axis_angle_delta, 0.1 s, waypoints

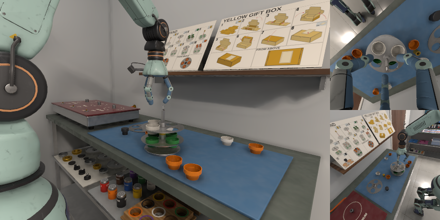R 404 49 214, 2 2 -100, 91 40 3, 60, tips 0 -38 146, 33 19 147, -33 19 146. Base. Camera -63 -448 291, 72 68 -17, 69 -72 2

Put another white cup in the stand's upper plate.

position: 2.1 1.0 0.6; rotation: -0.54 0.70 0.48 1.8; gripper: 6.0; thumb: 0.0 0.1 0.0; index: -0.1 0.0 0.0; middle: 0.0 0.0 0.0
base: 0.0 0.0 0.0
